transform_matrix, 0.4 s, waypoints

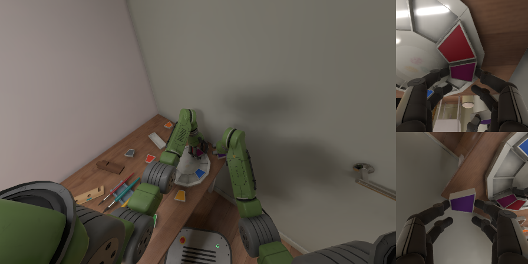R 537 -71 93, 40 6 -92, -16 99 0, 43, tips 18 -29 147, 18 30 147, -18 27 146, -18 -26 146. L 536 48 41, -21 -29 -93, 82 -58 0, 43, tips 18 30 147, 18 -30 147, -18 -27 146, -18 27 146. Base. Camera 112 10 715, 66 8 -75, 12 -99 0
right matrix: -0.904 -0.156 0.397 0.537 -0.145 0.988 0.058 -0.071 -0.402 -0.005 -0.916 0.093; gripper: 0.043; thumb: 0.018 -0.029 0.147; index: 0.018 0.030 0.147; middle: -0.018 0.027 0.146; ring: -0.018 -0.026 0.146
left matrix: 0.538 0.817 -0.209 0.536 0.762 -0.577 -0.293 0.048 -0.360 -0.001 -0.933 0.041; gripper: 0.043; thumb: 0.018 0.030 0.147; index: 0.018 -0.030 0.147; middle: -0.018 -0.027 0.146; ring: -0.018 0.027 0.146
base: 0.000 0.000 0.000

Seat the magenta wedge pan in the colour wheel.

right gripper: 0.028; thumb: 0.018 -0.026 0.146; index: 0.018 0.027 0.147; middle: -0.018 0.026 0.146
left matrix: 0.538 0.817 -0.208 0.535 0.762 -0.577 -0.294 0.048 -0.360 0.000 -0.933 0.041; gripper: 0.040; thumb: 0.018 0.029 0.147; index: 0.018 -0.029 0.147
